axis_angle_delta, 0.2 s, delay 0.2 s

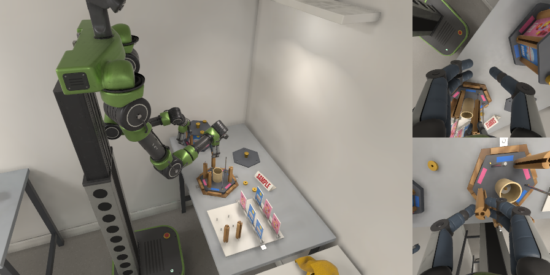R 487 108 1014, 1 -1 -100, 9 -100 1, 14, tips 0 -16 144, 12 15 146, -12 15 146. L 345 268 1013, 0 0 -100, 76 65 0, 29, tips 0 24 145, 12 -23 147, -12 -23 147. Base. Camera 151 -1021 2020, 20 77 -60, 97 -24 1

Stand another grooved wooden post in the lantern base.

right position: 0.1 0.0 -3.8; rotation: -0.13 -0.99 0.05 0.1; gripper: 0.0; thumb: 0.0 1.6 -0.6; index: 0.0 -1.7 -0.8; middle: 0.0 -1.5 -0.7
left position: 0.0 0.0 0.0; thumb: 0.0 -0.1 0.0; index: 0.0 0.0 0.0; middle: 0.0 0.0 0.0
base: 0.0 0.0 0.0
